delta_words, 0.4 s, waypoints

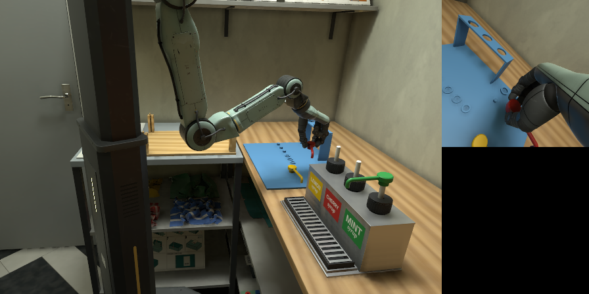R 352 404 1086, 5 100 3, 93 -6 36, 25, tips 20 34 149, 31 78 150, 8 78 150, -14 50 69. Base. Camera 533, 1 37 93, 100 -3 0

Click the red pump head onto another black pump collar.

R right 3 up 46 near 83 tipnear 1 cw 18 close 15t502520494i499490497m499491496r500501498 B500500500
